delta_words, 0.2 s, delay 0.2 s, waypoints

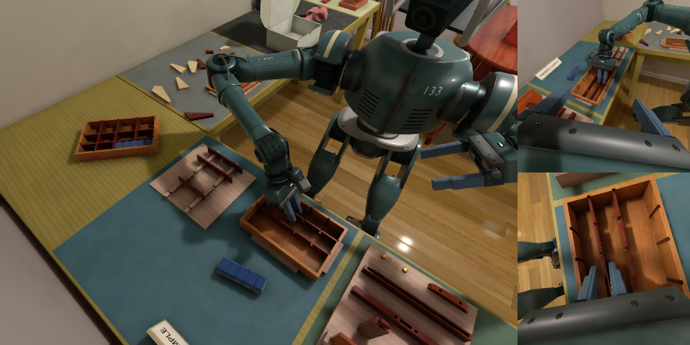R 117 626 351, 36 88 -30, -62 -1 -79, 20. L 362 398 332, -86 50 14, 32 29 90, 110. Base. Camera 655, 2 79 62, 100 -3 0

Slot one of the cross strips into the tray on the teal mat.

R up 11 tipaway 0 L right 0 B500500500
